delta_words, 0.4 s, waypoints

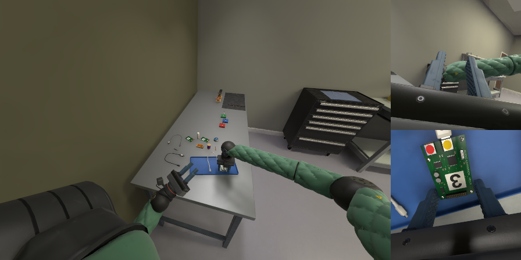R 199 768 574, -1 100 -1, 99 1 -14, 55. L -11 500 385, 72 -49 50, 58 1 -82, 31. Camera 785, 0 59 81, 100 0 0

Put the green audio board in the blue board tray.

R up 40 tipaway 0 open 7 L right 0 cw 1
